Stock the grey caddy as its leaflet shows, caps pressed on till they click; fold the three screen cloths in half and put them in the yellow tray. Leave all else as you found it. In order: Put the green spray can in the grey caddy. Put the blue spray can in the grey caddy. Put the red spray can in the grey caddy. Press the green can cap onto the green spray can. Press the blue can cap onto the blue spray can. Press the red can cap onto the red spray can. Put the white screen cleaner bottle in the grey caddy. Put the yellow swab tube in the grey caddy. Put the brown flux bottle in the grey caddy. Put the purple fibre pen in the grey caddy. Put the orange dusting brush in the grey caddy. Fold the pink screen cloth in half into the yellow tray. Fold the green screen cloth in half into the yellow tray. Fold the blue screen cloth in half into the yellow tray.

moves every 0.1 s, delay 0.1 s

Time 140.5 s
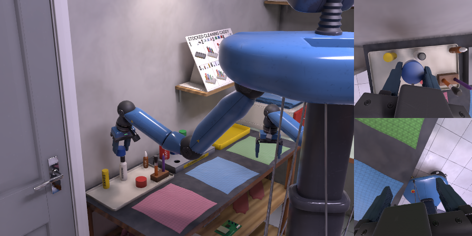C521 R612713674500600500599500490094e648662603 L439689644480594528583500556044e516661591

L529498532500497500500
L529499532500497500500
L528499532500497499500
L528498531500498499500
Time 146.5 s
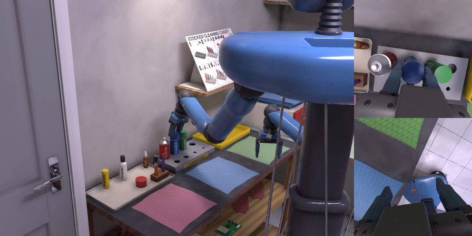C521 R612713674500600500599500490094e648662603 L497699707476594524570500572044e542657621

hold
hold
hold
hold
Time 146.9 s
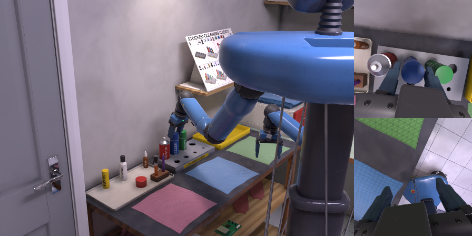C521 R612713674500600500599500490094e648662603 L497699707476594524570500572055e542658620

hold
hold
L501495500
L501489499
L500480498
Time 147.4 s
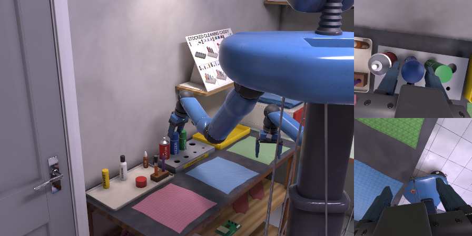C521 R612713674500600500599500490094e648662603 L498698707476594524570500572055e542657621

L498474494500499500504
L491479482
L483490469499499499503
L478498462498498498500
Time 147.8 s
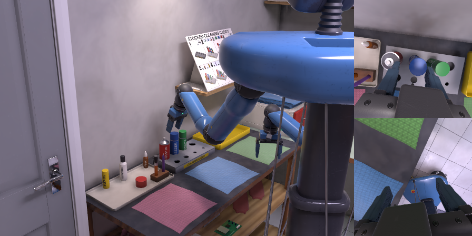C521 R613713674500600500599500490094e648662603 L495689702475594524569500572055e541658620

L477501461
L477502462499498499500
L477502462499497499503
L477502462499497499500
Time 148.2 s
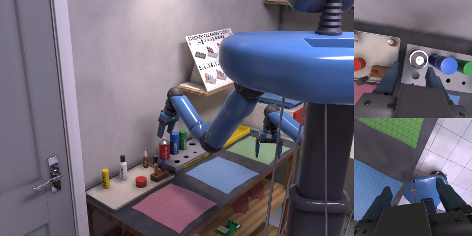C521 R612713674500600500599500490094e648662603 L484689685477595521567499575058e538663610

L477502462499498499504
L477503461498498499500
L477503461498498499500
L477502462499498499500
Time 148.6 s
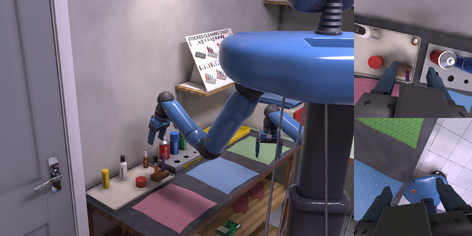C521 R612713674500600500599500490094e648662603 L474691668478596519564500577062e535666602

L477502462499498499503
L477503462499498499500
L478506463499498499500
L481515466499498499500
